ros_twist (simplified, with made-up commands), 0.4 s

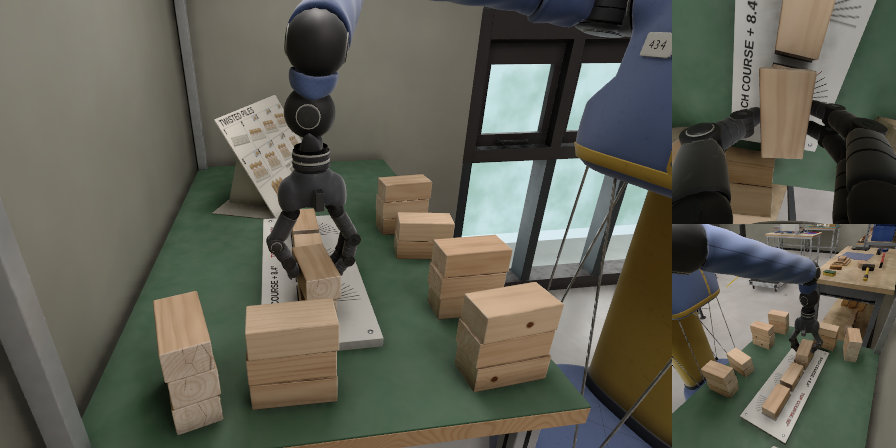R 793 -83 102, -1 0 -100, -100 3 1, 55, tips 0 -38 176, 15 39 178, -15 39 178. Base. Camera 961 539 486, -29 -86 -43, -95 32 0

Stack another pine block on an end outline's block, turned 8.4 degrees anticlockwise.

twist: {linear: {x: 0.000, y: 0.000, z: -0.001}, angular: {x: 0.00, y: 0.00, z: 0.00}}
gripper: {position: 0.063}
thumb: {thumb_x: 0.000, thumb_y: -0.046, thumb_z: 0.009}
index: {index_x: 0.000, index_y: 0.040, index_z: 0.006}
middle: {middle_x: 0.000, middle_y: 0.040, middle_z: 0.006}
cmd_vel: {linear: {x: 0.000, y: 0.000}, angular: {z: 0.000}}
